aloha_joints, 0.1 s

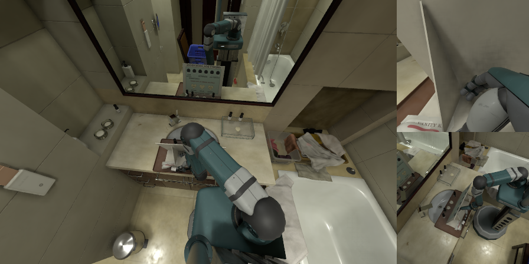R joints -46 79 116 -75 62, 366 370 847, -1 76 -65, 100 2 1, 77, tips 15 -2 124, 21 91 125, 5 90 125. Torso joints 813. Base. Head 8 55. Camera 12 183 1755, 57 8 -82, 14 -99 0
[-0.803, 1.385, 2.031, -1.302, 1.086, 0.80, 0.015, -0.002, 0.124, 0.021, 0.091, 0.125, 0.005, 0.090, 0.125, 0.813, 0.000, 0.000, 0.000, 0.140, 0.959]

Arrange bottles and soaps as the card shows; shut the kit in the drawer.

[-0.800, 1.422, 1.983, -1.329, 1.078, 0.75, 0.015, 0.004, 0.125, 0.021, 0.089, 0.125, 0.005, 0.090, 0.125, 0.813, 0.000, 0.000, 0.000, 0.140, 0.957]
